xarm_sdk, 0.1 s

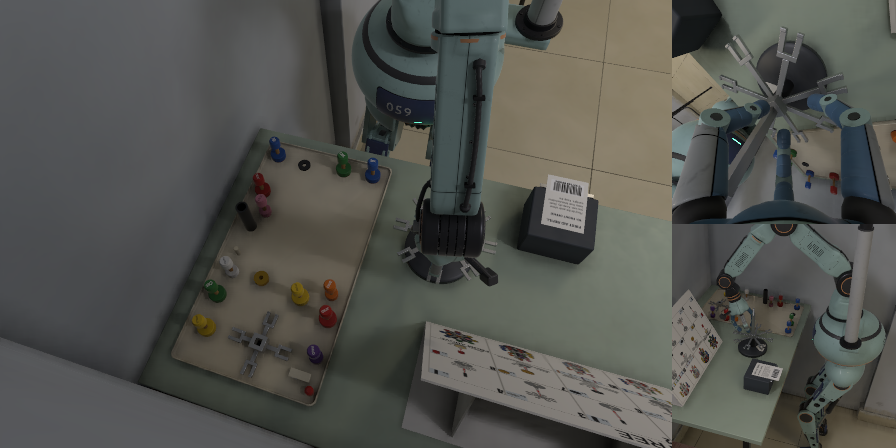R 392 139 896, -38 0 -93, 46 -87 -18, 46, tips 0 -27 146, 34 20 150, -23 13 147. Base. Camera 775 122 1677, -41 -20 -89, -32 95 -7
arm.set_servo_cartesian([391.8, 139.4, 896.4, -168.7, 19.1, 31.9])
arm.set_gripper_position(274)
arm.move_thumb(0.0, -27.1, 146.4)
arm.move_index(33.7, 19.5, 149.8)
arm.move_middle(-23.2, 13.2, 146.6)
base.move(0.0, 0.0, 0.0)

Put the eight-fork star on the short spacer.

arm.set_servo_cartesian([416.8, 121.8, 920.9, -169.1, 18.5, 31.8])
arm.set_gripper_position(252)
arm.move_thumb(0.0, -27.6, 146.3)
arm.move_index(26.0, 14.9, 147.2)
arm.move_middle(-24.2, 14.2, 146.6)
base.move(-0.1, 0.1, 0.0)
